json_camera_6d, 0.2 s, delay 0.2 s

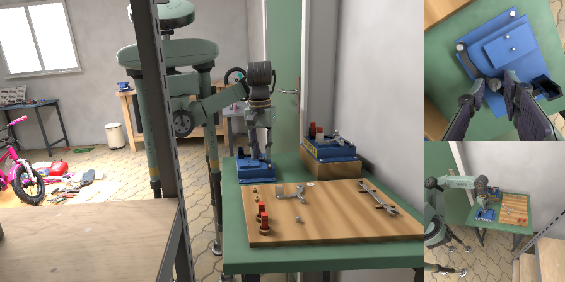R 157 39 799, 9 95 31, -86 -8 50, 28. Base. Camera 1177, -9 -95 -31
{"arm": {"position": [0.157, 0.039, 0.799], "rotation": [-0.503, 0.309, -0.807, -0.860, -0.081, 0.504], "gripper": 0.028}, "base": [0.000, 0.000, 0.000]}

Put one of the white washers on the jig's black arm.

{"arm": {"position": [0.158, 0.022, 0.789], "rotation": [-0.503, 0.309, -0.807, -0.860, -0.081, 0.504], "gripper": 0.028}, "base": [0.000, 0.000, 0.000]}
